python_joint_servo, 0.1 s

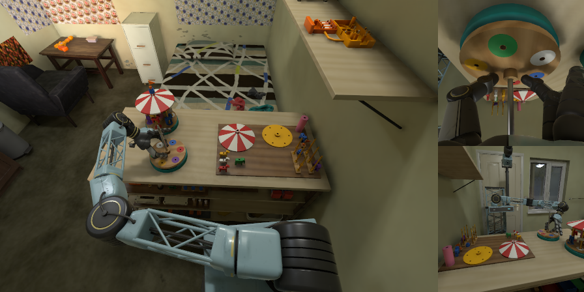R joints -79 96 -88 68 60 90 12, 652 445 75, 4 -58 -81, 100 1 4, 46, tips 0 -38 176, 30 117 164, 0 32 178, -30 117 164. Torso joints 536. Camera 15 198 900, 61 -5 -79, -8 -100 0
arm.servo_j([-1.378, 1.683, -1.535, 1.185, 1.041, 1.579, 0.218])
arm.gripper.move(0.046)
arm.move_thumb(0.000, -0.038, 0.176)
arm.move_index(0.030, 0.117, 0.164)
arm.move_middle(0.000, 0.032, 0.178)
arm.move_ring(-0.030, 0.117, 0.164)
torso.move(0.536)

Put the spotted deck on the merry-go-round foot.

arm.servo_j([-1.372, 1.652, -1.559, 1.138, 1.023, 1.628, 0.236])
arm.gripper.move(0.039)
arm.move_thumb(0.000, -0.032, 0.176)
arm.move_index(0.030, 0.124, 0.156)
arm.move_middle(0.000, 0.027, 0.178)
arm.move_ring(-0.030, 0.125, 0.157)
